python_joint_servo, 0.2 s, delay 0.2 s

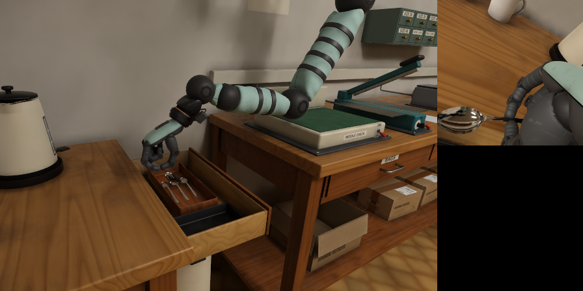R joints 3 26 81 2 -68 10, 640 -18 843, 3 11 -99, 98 -22 1, 0, tips 15 39 108, 21 54 109, 5 45 63, -12 42 56, -28 40 51. Torso joints 266. Base. Camera 855 612 1161, -50 -80 -35, -86 51 4
arm.servo_j([0.054, 0.454, 1.406, 0.028, -1.195, 0.172])
arm.gripper.move(0.000)
arm.move_thumb(0.015, 0.039, 0.108)
arm.move_index(0.021, 0.054, 0.109)
arm.move_middle(0.005, 0.045, 0.063)
arm.move_ring(-0.012, 0.042, 0.056)
arm.move_little(-0.028, 0.040, 0.051)
torso.move(0.266)
base.move(0.000, 0.000, 0.000)

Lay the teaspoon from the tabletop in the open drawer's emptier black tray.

arm.servo_j([0.186, 0.455, 1.426, -0.741, -1.182, 0.571])
arm.move_thumb(0.017, 0.046, 0.105)
arm.move_index(0.021, 0.048, 0.105)
arm.move_middle(0.005, 0.044, 0.063)
arm.move_ring(-0.011, 0.041, 0.057)
arm.move_little(-0.027, 0.040, 0.051)
